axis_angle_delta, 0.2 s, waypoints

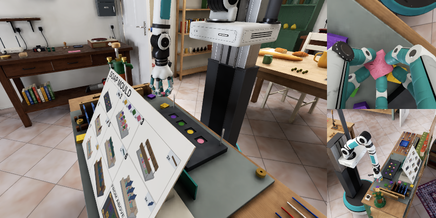R 394 -1 69, -5 -1 -100, 32 95 -2, 33, tips 0 -26 146, 20 -6 144, 15 20 146, -13 18 145, -24 -8 146. Base. Camera 782 674 441, -43 -74 -52, -86 50 0

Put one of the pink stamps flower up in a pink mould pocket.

position: 0.6 1.8 4.4; rotation: -0.12 0.16 0.98 1.7; gripper: 1.5; thumb: 0.0 0.8 -0.4; index: -0.4 0.0 -0.1; middle: -0.9 -0.9 -0.6; ring: 0.2 -0.6 -0.2; little: 1.1 0.3 -0.5
base: 0.0 0.0 0.0
